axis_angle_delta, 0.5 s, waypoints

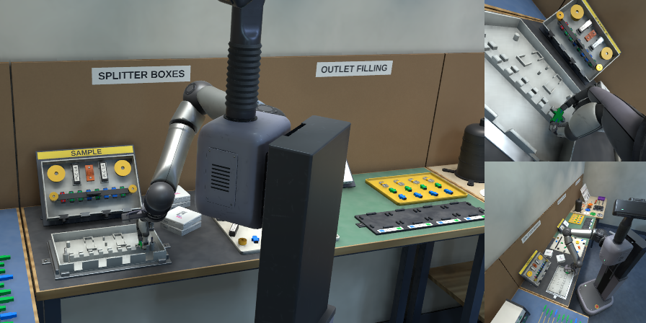R 378 -135 38, 4 1 -100, 75 -66 2, 17, tips 13 19 105, 13 58 105, 5 38 53, -9 36 47. Base. Camera -486 1126 857, 40 -85 -36, -89 -44 6

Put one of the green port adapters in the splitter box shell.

position: 0.0 -0.1 -0.4; gripper: 0.1; thumb: 0.1 1.2 -0.3; index: 0.1 -1.1 -0.3; middle: 0.0 0.0 0.0; ring: 0.0 0.0 0.0
base: 0.0 0.0 0.0
